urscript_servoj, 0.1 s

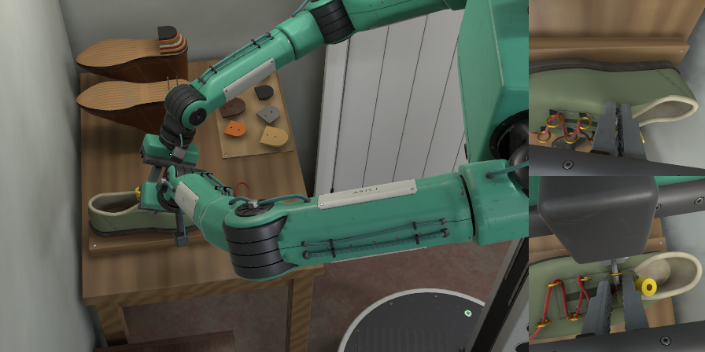R joints 49 22 -65 70 58 -52 112, 718 -71 131, 33 39 -86, 87 22 44, 13. L joints 78 9 -121 67 62 -27 2, 712 -29 124, 43 -34 -84, 90 21 37, 4. Torso joints 850. Base. Camera 414 937 1450, 5 -63 -78, -100 -8 0
servoj([0.8578, 0.3877, -1.1409, 1.2230, 1.0096, -0.9128, 1.9485]) # right
rq_move(225) # right
servoj([1.3560, 0.1599, -2.1178, 1.1752, 1.0890, -0.4685, 0.0368]) # left
rq_move(245) # left
set_torso([0.850])
set_base([0.000, 0.000, 0.0000])

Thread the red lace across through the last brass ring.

servoj([0.8606, 0.4154, -1.1206, 1.2639, 1.1033, -0.9999, 1.9373]) # right
servoj([1.3887, 0.1494, -2.1427, 1.1843, 1.1800, -0.5503, -0.0078]) # left
rq_move(255) # left
set_base([0.000, 0.000, -0.0001])
